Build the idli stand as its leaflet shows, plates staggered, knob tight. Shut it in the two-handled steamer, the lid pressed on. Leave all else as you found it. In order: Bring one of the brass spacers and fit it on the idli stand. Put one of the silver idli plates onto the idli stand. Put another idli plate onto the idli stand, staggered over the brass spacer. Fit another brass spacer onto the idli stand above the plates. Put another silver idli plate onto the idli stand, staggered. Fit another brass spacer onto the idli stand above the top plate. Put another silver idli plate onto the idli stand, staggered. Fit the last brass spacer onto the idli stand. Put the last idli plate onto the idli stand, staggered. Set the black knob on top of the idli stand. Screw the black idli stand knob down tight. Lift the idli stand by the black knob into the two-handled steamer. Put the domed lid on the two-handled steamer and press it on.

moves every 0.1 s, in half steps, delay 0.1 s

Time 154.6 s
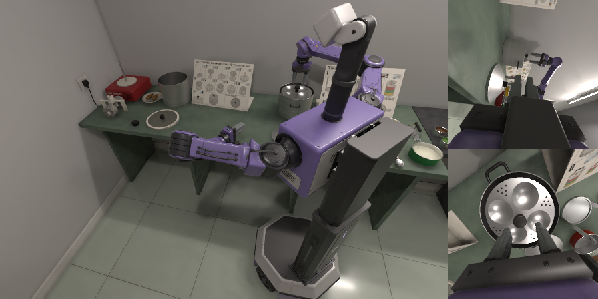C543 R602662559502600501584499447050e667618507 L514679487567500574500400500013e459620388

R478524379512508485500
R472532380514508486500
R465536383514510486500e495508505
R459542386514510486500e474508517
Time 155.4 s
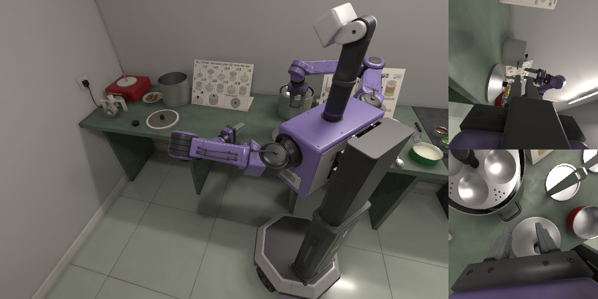C543 R592673520520596518577495437050e665620508 L514679487567500574500400500013e459620388

R465562401522512486500
R478562413524512487500
R490556428522510488500
R497538453515506494500
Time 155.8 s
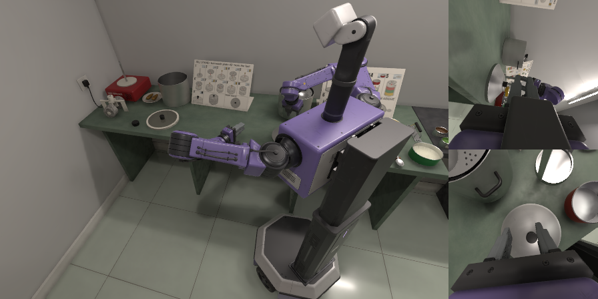C543 R586683503530591528572498431050e648621514 L514679487567500575500400500013e459620388

hold
hold
hold
hold
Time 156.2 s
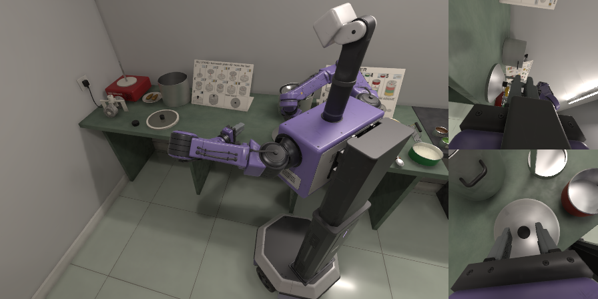C543 R586688497533588534571500429050e641622515 L514679487567500575500400500013e459620388

hold
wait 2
R500502502
hold
hold
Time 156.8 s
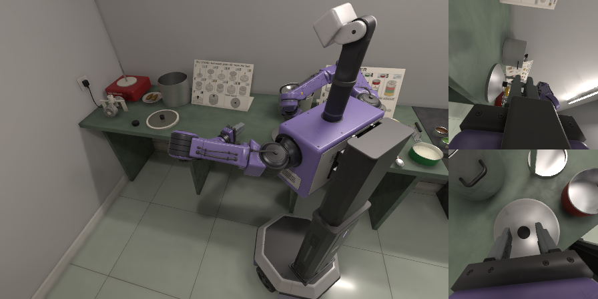C543 R586688497533588533571500429050e641622515 L514679487567500574500400500013e459620388

hold
R498518502
R498536502
R498550502
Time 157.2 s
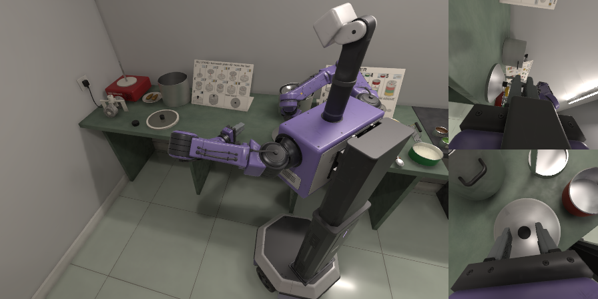C543 R585690498533588533571500429050e641622515 L514679487567500575500400500013e459620388

R498550502
R498542500
R500532500
R500518498
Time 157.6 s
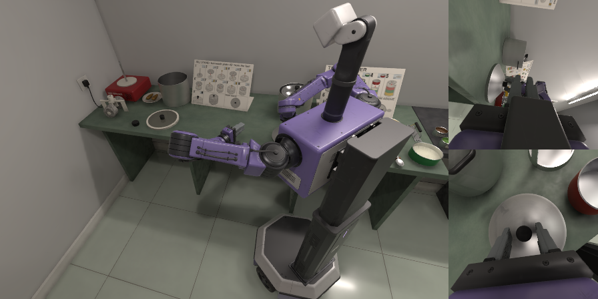C543 R585698498533588533571500429050e640627516 L514679487567500575500400500013e459620388

hold
hold
R500502500500500500460
R500502500500500500460
